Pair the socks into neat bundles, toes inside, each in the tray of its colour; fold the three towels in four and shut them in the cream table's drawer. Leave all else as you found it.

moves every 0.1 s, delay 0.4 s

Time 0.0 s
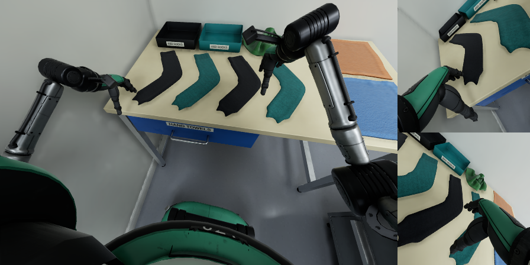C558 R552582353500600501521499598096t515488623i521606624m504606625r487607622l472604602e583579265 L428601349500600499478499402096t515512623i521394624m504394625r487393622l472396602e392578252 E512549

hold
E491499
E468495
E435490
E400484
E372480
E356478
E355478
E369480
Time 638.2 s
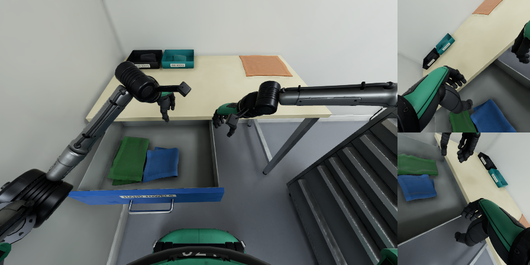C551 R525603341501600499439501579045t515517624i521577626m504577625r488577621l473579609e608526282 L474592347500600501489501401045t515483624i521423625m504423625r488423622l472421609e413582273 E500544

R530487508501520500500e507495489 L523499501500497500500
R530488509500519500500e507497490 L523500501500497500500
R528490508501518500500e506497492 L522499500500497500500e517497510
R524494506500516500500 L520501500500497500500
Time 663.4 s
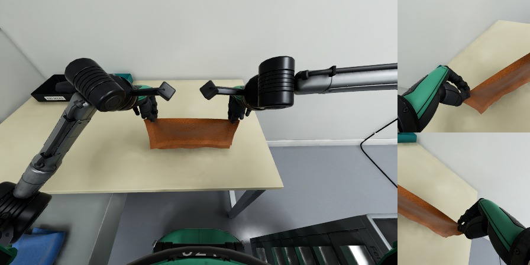C551 R526578331500600508500492600000t514535625i522549625m501550626r488547622l473549609e608516279 L465579330500600508500508400000t516463624i522449626m507451625r488453622l472451610e406582266 E500544

hold
hold
hold
hold
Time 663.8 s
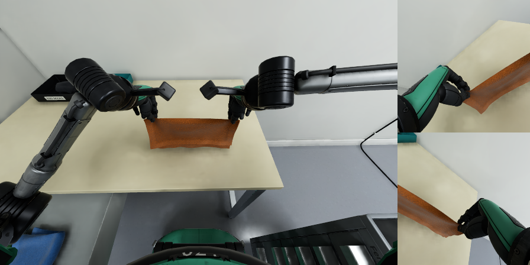C551 R526578331500600508500492600000t514535625i522549625m501550626r488547622l473549609e608516279 L465579330500600508500508400000t516463624i522449626m507451625r488453622l472451610e406582266 E500544

hold
hold
hold
hold
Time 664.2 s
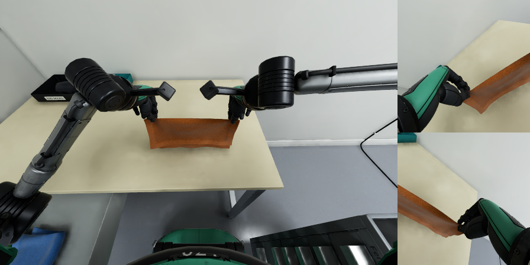C551 R526578331500600508500492600000t514535625i522549625m501550626r488547622l473549609e608516279 L465579330500600508500508400000t516463624i522449626m507451625r488453622l472451610e406582266 E500544

hold
hold
R500502501 L500502501
R500506503 L500506503499500500500
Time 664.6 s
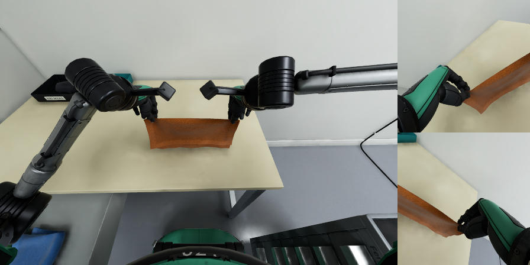C551 R526578331500600508500492600000t514535625i522549625m501550626r488547622l473549609e608516279 L465579330500600508500508400000t516463624i522449626m507451625r488453622l472451610e406582266 E500544

R500510506498500500500 L500511506498500500500
R500513508497500500500 L500514508497500500500
R500517510497500500500 L500516510497500500500
R501519511497500500500 L499518512497500500500
R501519512497500500500 L500519513497500500500
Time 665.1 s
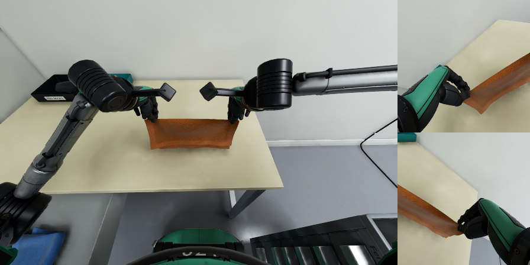C551 R526580331500600508500492600000t514535625i522549625m501550626r488547622l473549609e608517279 L465581331500600508500508400000t516463624i522449626m507451625r488453622l472451610e406582266 E500544

R501519513497500500500 L500519513497500500500
R500519514497500500500 L500519513497500500500
R500518514497500500500 L499518514497500500500
R500517514498500500500e491504508 L500518515
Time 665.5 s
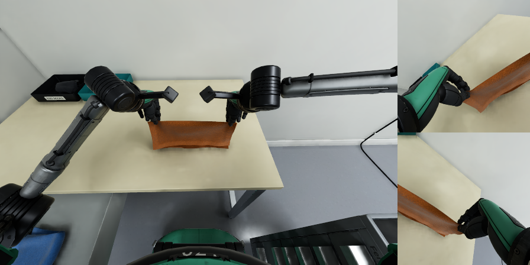C551 R526587335500600503500497600000t514535625i522549625m501550626r488547622l473549609e606520281 L465588335500600503500503400000t516463624i522449626m507451625r488453622l472451610e406583265 E500544

R501517515498500500500 L500517515498500500500
R501517515 L500517515
R501517515498500500500 L500517515499500500500
R500517516 L500517516499500500500
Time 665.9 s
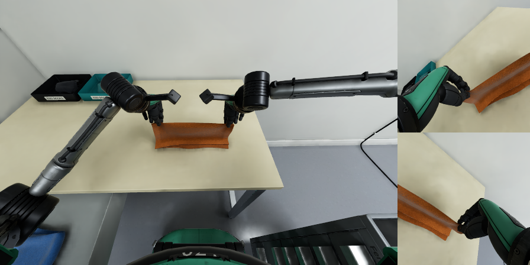C551 R526594341500600499500501600000t514535625i522549625m501550626r488547622l473549609e604523285 L465595341500600499500499400000t516463624i522449626m507451625r488453622l472451610e408584266 E500544

R500516516498500500500 L500516516498500500500
R500516516 L500515516
R500515517499500500500 L500515516499500500500
R501515517499500500500 L500516516499500500500
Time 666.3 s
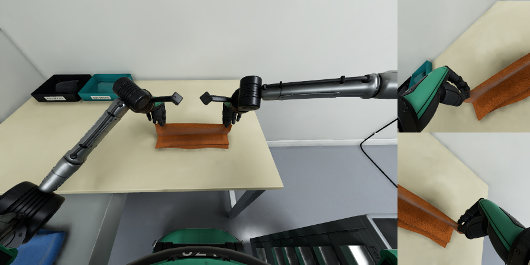C551 R526601347500600496500504600000t514535625i522549625m501550626r488547622l473549609e601525288 L465603347500600496500496400000t516463624i522449626m507451625r488453622l472451610e410585267 E500544

R501515517e488505508 L500515517
R501515517499500500500 L500515517499500500500
R500514517499500500500 L500514517499500500500
R500513515 L500513516
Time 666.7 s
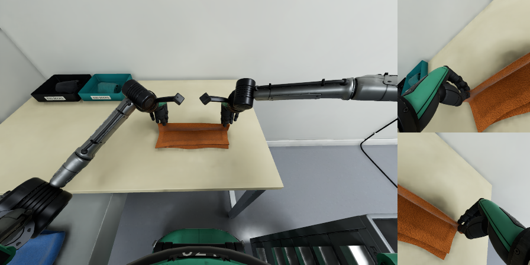C551 R526608354500600494500506600000t514535625i522549625m501550626r488547622l473549609e597529291 L465609353500600494500494400000t516463624i522449626m507451625r488453622l472451610e413585269 E500544

R501511514499500500500 L500511514499500500500
R500508510 L500508510
R500505508 L500505507
R500503504 L500502504
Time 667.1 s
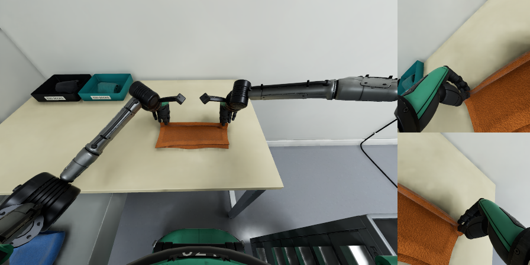C551 R526614360500600492500508600000t514535625i522549625m501550626r488547622l473549609e592531293 L465615360500600492500492400000t516463624i522449626m507451625r488453622l472451610e417585272 E500544

hold
hold
hold
Rt506540479i497479489m503490494r500502500l499502500 Lt504463480i497520490m498510494r500498500l500498500
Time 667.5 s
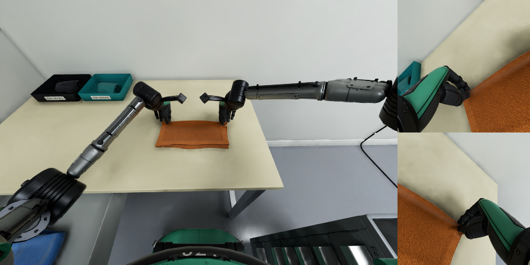C551 R526617364500600491500509600000t514535625i522549625m501550626r488547622l473549609e589534295 L465618364500600491500491400000t516463624i522449626m507451625r488453622l472451610e419585274 E500544

R500499501t503521491i499499499m502501498r499507501l497509501 L499500501t501482492i498504497m498498498r500492500l498491501
R500499502t501496498i500514501m501516500r499519501l498519501 L499499502t500506499i499486500m498484500r499482501l498478501
R500499503t501486500i499517500m502520500r500523500l500520500 L500499503t500516500i500482501m499479501r500480500l500478500
R500499503501500500500t500482501i499521499m502519500r501514499 L500499504501500500500t499520501i500480499m499481500r500486500
R500499504t500486501i500514499m502510500r501509499l501508499 L501499504t499514501i500488499r501491499l502494499
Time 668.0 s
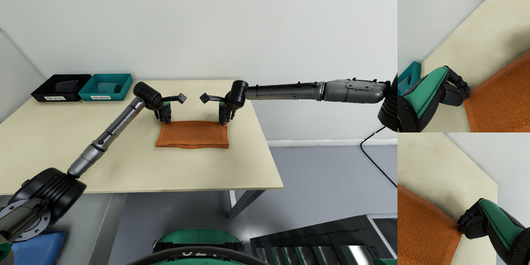C551 R526617365500600491500509600000t514535625i521550625m501550626r488548622l472550609e589534295 L465618364500600491500491400000t516463624i522449626m506451625r488452622l472450610e420585274 E500544

R500499504t500495500i500506500m501503500l501505499 L500499503t500504500i500496499m500496499r500494500l501497499
R500499504t500500499 L500499503
R500498503501500500500t500501500 L500499503t500499500r500498500
R500498503 L501498503501500500500i500501500
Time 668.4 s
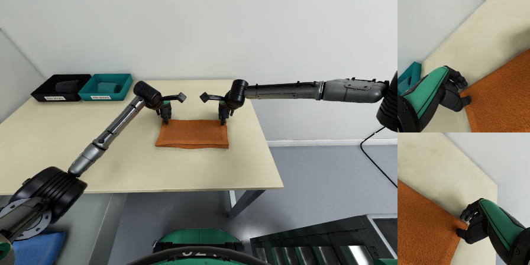C551 R526617366500600492500508600032t515523624i521569625m504571625r488569622l472571610e589534295 L465618366500600492500492400032t515477624i521429626m504430625r487432622l472428610e420584275 E500544

R500499502 L501498502
L500499502
hold
hold
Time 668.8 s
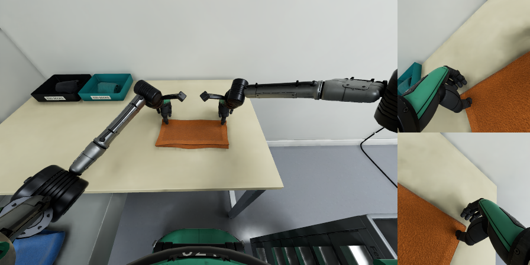C551 R526617367500600493500507600036t515521624i521572626m504572625r488572621l473575609e588534296 L465618367500600492500492400036t515479624i521428625m504428625r487428622l472426609e421584276 E500544

hold
R500492500501499500500t500494500i500505500m500505500r500506500l500505500 L500492500501501500500t500506500i500494500m500494500r500493500l500493500
R500485500502497500500t500493500i500507500m500507500r500507500l500506500 L500485500502503500500t500507500i500493500
R500480499503494500500 L500480500503506500500
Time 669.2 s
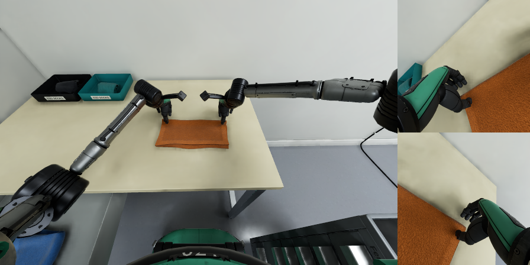C551 R526617368500600493500507600036t515522624i521572626m504572625r488572621l473575609e588534296 L465618368500600493500493400036t515478624i521428625m504428625r488428622l472426609e421584276 E500544

R500482497503490500500l500503500e509487495 L500482499503510500500
R498484494502485500500r500501500e512489493 L500484499502514500500
R498487491501482501500e515492491 L501487499501518500500
R496490487500480501500e516495490 L502490499501520500500
R496491486500480501500e514496491 L503491499501521499500
